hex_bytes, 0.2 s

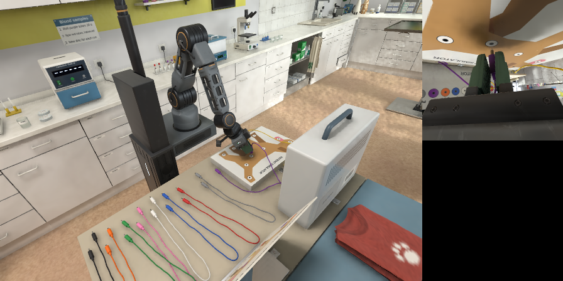R 118 619 778, 53 85 0, -1 1 100, 11. Base. Camera 699, -5 58 81, 100 8 0

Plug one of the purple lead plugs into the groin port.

80E80580E800800800FFF800800800
